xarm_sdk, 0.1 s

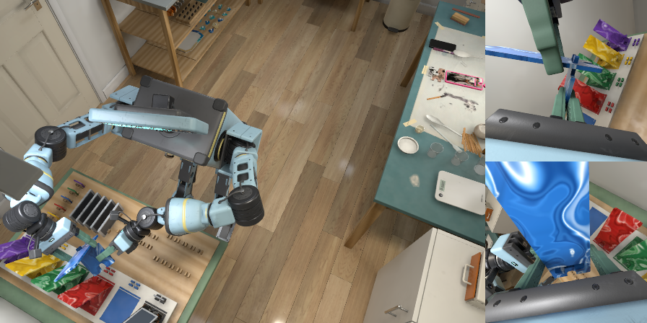R 621 -52 327, 1 58 -82, 73 -56 -39, 81. L 605 -6 285, 74 -56 -38, -60 -29 -74, 5. Base. Camera 726 548 1417, -47 -21 -86, -38 92 -1
right.set_servo_cartesian([621.0, -52.0, 327.2, -154.7, -25.3, 40.9])
right.set_gripper_position(623)
left.set_servo_cartesian([605.0, -5.9, 285.1, -117.1, -33.3, -111.4])
left.set_gripper_position(39)
base.move(0.0, 0.0, 0.0)

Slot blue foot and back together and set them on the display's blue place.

right.set_servo_cartesian([621.5, -50.9, 326.2, -154.8, -25.6, 40.8])
right.set_gripper_position(547)
left.set_servo_cartesian([602.0, -11.4, 290.1, -116.7, -33.5, -112.1])
left.set_gripper_position(2)
